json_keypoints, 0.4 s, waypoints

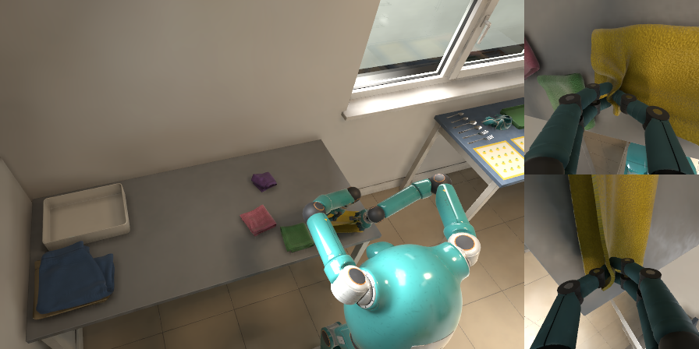R 423 -113 49, 41 -10 -91, 88 -21 42, 0, tips 0 -7 145, 12 3 147, -12 3 147. L 479 55 49, 11 40 -91, -22 -88 -42, 0, tips 0 9 145, 12 -7 147, -12 -6 146. Base. Camera -354 760 1567, 60 -25 -76, -32 -95 7
{"right": {"points": [373.7, -100.0, 157.7, 413.7, -110.4, 44.6, 431.4, -114.6, 53.0], "thumb": [0.0, -6.7, 145.3], "index": [11.5, 3.3, 146.7], "middle": [-11.5, 2.7, 147.2]}, "left": {"points": [465.9, 6.9, 158.1, 476.5, 46.3, 44.8, 480.8, 64.0, 53.1], "thumb": [0.0, 9.4, 144.6], "index": [11.5, -6.6, 147.1], "middle": [-11.5, -5.5, 146.5]}, "base": [0.0, 0.0, 0.000]}

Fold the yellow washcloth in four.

{"right": {"points": [372.5, -100.4, 157.4, 405.3, -110.1, 41.0, 436.7, -117.4, 55.8], "thumb": [0.0, -23.2, 144.2], "index": [11.5, 19.9, 146.2], "middle": [-11.5, 19.8, 145.7]}, "left": {"points": [466.9, 9.8, 157.9, 475.0, 38.2, 39.7, 484.2, 75.9, 57.0], "thumb": [0.0, 26.0, 144.6], "index": [11.5, -25.1, 146.5], "middle": [-11.5, -25.1, 145.9]}, "base": [0.2, 0.0, 0.000]}
